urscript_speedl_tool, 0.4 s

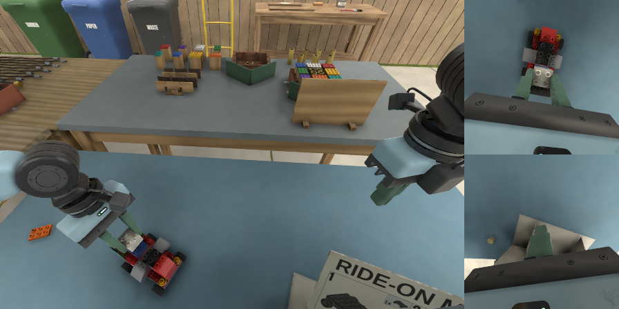R 252 295 187, 0 100 0, 98 0 20, 0. L -221 435 173, 27 95 -14, -47 1 -88, 31. Base. Head -7 46. Camera 1296, 0 72 70, 100 0 0

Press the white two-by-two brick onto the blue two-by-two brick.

speedl(in_tool([0.000, 0.000, 0.000, 0.00, 0.00, 0.00]), a=5) # right
rq_move(253) # right
speedl(in_tool([-0.013, 0.001, 0.033, 0.00, 0.00, 0.00]), a=5) # left
rq_move(255) # left
set_base([0.000, 0.000, 0.000])
set_head([0.00, 0.00])
